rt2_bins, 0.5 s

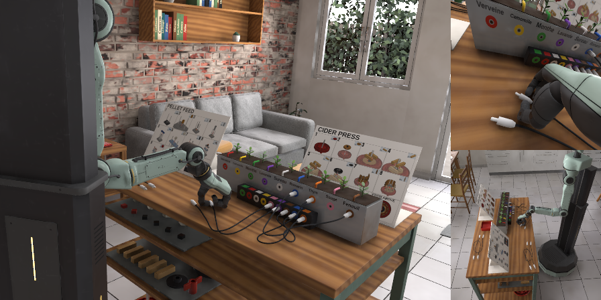R 454 -266 848, 17 19 -97, 50 -86 -8, 5, tips 22 39 129, 24 73 130, 8 52 89, -13 48 80. Base. Camera -909 -567 1468, 94 18 -28, 20 -98 5

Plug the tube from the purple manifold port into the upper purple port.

0 128 128 128 128 128 128 255 128 132 126 129 123 126 128 128 128 128 128 128 128 128 128
